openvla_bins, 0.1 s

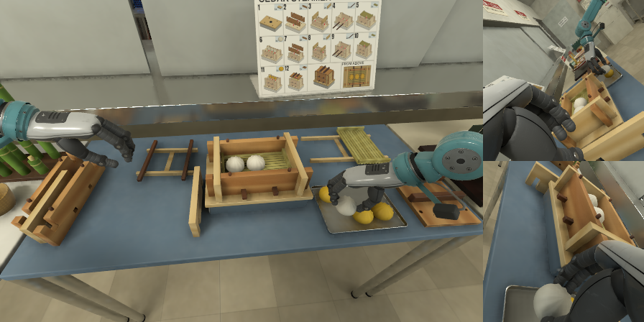R 256 101 494, 0 71 70, -87 -35 35, 38, tips 15 20 124, 24 73 125, 6 73 125. L -250 -5 419, 39 57 72, -88 47 10, 20, tips 15 -29 124, 23 -64 125, 7 -64 126. Base. Head -5 45. Camera 496, 0 -71 -70

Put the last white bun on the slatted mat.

125 114 117 129 129 129 60 128 128 128 128 128 128 128 128 128 128 128 128 128 128 128 52 128 128 128 128 128 128 128 128 128 128 128 128 128 128
